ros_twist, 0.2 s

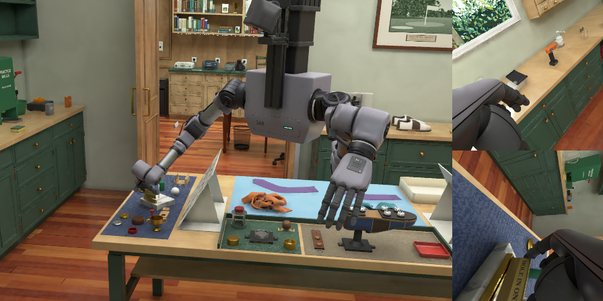R 71 -670 84, -66 15 -74, -17 -98 -4, 49, tips 15 6 125, 25 96 127, 5 45 63, -12 43 56, -28 40 51. L 675 480 497, 7 -18 -98, -99 -17 -4, 96, tips 15 12 123, 26 -105 124, 5 -106 125, -16 -106 122, -40 -102 103. Base. Camera 1605 830 906, -79 -55 -27, -58 82 3

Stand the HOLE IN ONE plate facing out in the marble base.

right_twist: {linear: {x: -0.002, y: 0.001, z: -0.005}, angular: {x: 0.05, y: 0.01, z: 0.00}}
right_gripper: {position: 0.034}
right_thumb: {thumb_x: 0.000, thumb_y: 0.000, thumb_z: 0.000}
right_index: {index_x: 0.000, index_y: 0.000, index_z: 0.000}
right_middle: {middle_x: 0.000, middle_y: 0.000, middle_z: 0.000}
right_ring: {ring_x: 0.000, ring_y: 0.000, ring_z: 0.000}
right_little: {little_x: 0.000, little_y: 0.000, little_z: 0.000}
left_twist: {linear: {x: 0.000, y: 0.000, z: 0.000}, angular: {x: 0.00, y: 0.00, z: 0.00}}
left_gripper: {position: 0.096}
left_thumb: {thumb_x: 0.000, thumb_y: 0.000, thumb_z: 0.000}
left_index: {index_x: 0.000, index_y: 0.000, index_z: 0.000}
left_middle: {middle_x: 0.000, middle_y: 0.000, middle_z: 0.000}
left_ring: {ring_x: 0.000, ring_y: 0.000, ring_z: 0.000}
left_little: {little_x: 0.000, little_y: 0.000, little_z: 0.000}
cmd_vel: {linear: {x: 0.000, y: 0.000}, angular: {z: 0.00}}
